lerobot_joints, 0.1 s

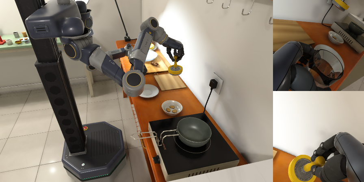R joints 38 70 -61 104 34 -94 52, 565 -173 267, 18 0 -98, 97 -15 17, 4, tips 15 35 124, 24 54 125, 6 53 125, -11 43 56, -22 42 51. L joints 48 6 -36 90 74 -89 -9, 394 62 75, -39 -82 -41, -90 43 0, 65, tips 15 -7 124, 21 -86 125, 4 -87 125, -12 -86 121, -27 -85 110. Torso joints 541. Base. Camera 195 -991 688, 15 80 -58, 98 -20 -2
{"right_j1.pos": 37.7, "right_j2.pos": 70.4, "right_j3.pos": -61.4, "right_j4.pos": 103.8, "right_j5.pos": 33.9, "right_j6.pos": -94.3, "right_j7.pos": 52.4, "right_grip.pos": 4, "right_thumb_x.pos": 15.3, "right_thumb_y.pos": 34.6, "right_thumb_z.pos": 124.0, "right_index_x.pos": 24.3, "right_index_y.pos": 54.2, "right_index_z.pos": 125.0, "right_middle_x.pos": 5.8, "right_middle_y.pos": 52.9, "right_middle_z.pos": 124.5, "right_ring_x.pos": -10.5, "right_ring_y.pos": 42.7, "right_ring_z.pos": 55.7, "right_little_x.pos": -21.8, "right_little_y.pos": 42.1, "right_little_z.pos": 51.1, "left_j1.pos": 47.9, "left_j2.pos": 6.1, "left_j3.pos": -36.4, "left_j4.pos": 89.9, "left_j5.pos": 74.5, "left_j6.pos": -89.0, "left_j7.pos": -9.4, "left_grip.pos": 68, "left_thumb_x.pos": 15.1, "left_thumb_y.pos": -6.6, "left_thumb_z.pos": 124.1, "left_index_x.pos": 21.0, "left_index_y.pos": -86.3, "left_index_z.pos": 125.0, "left_middle_x.pos": 4.0, "left_middle_y.pos": -87.3, "left_middle_z.pos": 125.0, "left_ring_x.pos": -12.4, "left_ring_y.pos": -85.8, "left_ring_z.pos": 121.2, "left_little_x.pos": -26.8, "left_little_y.pos": -84.8, "left_little_z.pos": 110.4, "t1.pos": 541.0, "forward.pos": 0.0, "left.pos": 0.0, "turn_left.pos": 0.0}

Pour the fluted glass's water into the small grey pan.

{"right_j1.pos": 43.3, "right_j2.pos": 71.6, "right_j3.pos": -58.0, "right_j4.pos": 106.0, "right_j5.pos": 36.9, "right_j6.pos": -95.4, "right_j7.pos": 48.8, "right_grip.pos": 0, "right_thumb_x.pos": 17.0, "right_thumb_y.pos": 52.6, "right_thumb_z.pos": 117.7, "right_index_x.pos": 21.6, "right_index_y.pos": 44.1, "right_index_z.pos": 121.2, "right_middle_x.pos": 5.6, "right_middle_y.pos": 44.5, "right_middle_z.pos": 120.4, "right_ring_x.pos": -9.9, "right_ring_y.pos": 42.4, "right_ring_z.pos": 55.9, "right_little_x.pos": -21.2, "right_little_y.pos": 41.6, "right_little_z.pos": 51.5, "left_j1.pos": 47.9, "left_j2.pos": 6.1, "left_j3.pos": -36.4, "left_j4.pos": 89.9, "left_j5.pos": 74.4, "left_j6.pos": -89.0, "left_j7.pos": -9.6, "left_grip.pos": 52, "left_thumb_x.pos": 15.1, "left_thumb_y.pos": -7.1, "left_thumb_z.pos": 124.2, "left_index_x.pos": 21.0, "left_index_y.pos": -85.8, "left_index_z.pos": 125.0, "left_middle_x.pos": 4.0, "left_middle_y.pos": -86.2, "left_middle_z.pos": 125.0, "left_ring_x.pos": -12.4, "left_ring_y.pos": -80.8, "left_ring_z.pos": 121.2, "left_little_x.pos": -27.2, "left_little_y.pos": -86.3, "left_little_z.pos": 108.8, "t1.pos": 541.7, "forward.pos": -0.1, "left.pos": 0.0, "turn_left.pos": 0.0}
